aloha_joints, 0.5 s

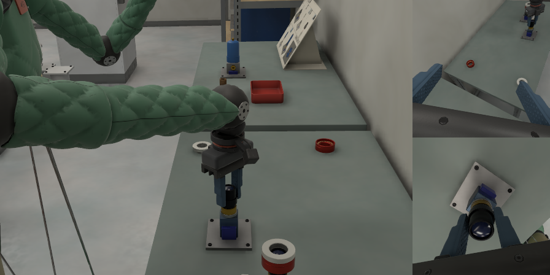R joints 35 83 -56 119 -106 75 98, 559 -524 103, 0 0 -100, -88 -48 0, 36. L joints 36 33 -8 122 -94 86 -43, 699 180 461, 30 -82 -49, -92 -11 -38, 110. Torso joints 825. Camera 300 -1414 672, 21 88 -42, 97 -25 -3
[0.630, 0.580, -0.144, 2.129, -1.644, 1.497, -0.753, 1.00, 0.610, 1.447, -0.980, 2.076, -1.855, 1.301, 1.702, 0.33, 0.825]

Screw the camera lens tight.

[0.630, 0.581, -0.144, 2.128, -1.644, 1.497, -0.754, 1.00, 0.621, 1.444, -0.992, 2.075, -1.854, 1.304, 2.530, 0.27, 0.825]
